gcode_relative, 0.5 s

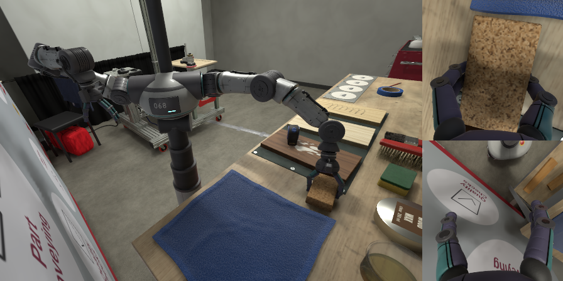R 235 -175 210, 0 0 -100, 0 100 0, 83, tips 0 -50 96, 8 49 97, -8 49 97. L 408 478 13, 43 -10 -90, -50 -85 -15, 59, tips 0 40 95, 8 -30 97, -8 -30 97. Camera 796 189 456, -84 -4 -54, 0 100 -8

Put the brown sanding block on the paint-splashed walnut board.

T1 G91 G1 X0.0 Y-0.1 Z0.0
T2 G91 G1 X0.6 Y0.3 Z26.7 A0.0 B0.0 C0.0 S43.0
T2 M100 (thumb) 0.0 -3.1 -0.8
T2 M100 (index) 0.0 5.0 -0.9
T2 M100 (middle) 0.0 3.9 -1.0
